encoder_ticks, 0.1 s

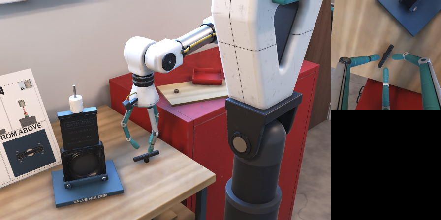R joints 61 32 -99 120 56 -82 106, 399 -30 56, -1 0 -100, 97 -23 -1, 38, tips 0 -25 199, 22 12 199, -22 12 199. Torso joints 494. Camera -363 602 691, 65 -61 -46, -69 -73 -1
2743,2414,922,3413,2690,1110,3250,38,0,-25,199,22,12,199,-22,12,199,494

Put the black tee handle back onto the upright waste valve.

2726,2408,913,3387,2671,1128,3241,38,0,-25,200,22,13,199,-21,13,199,494
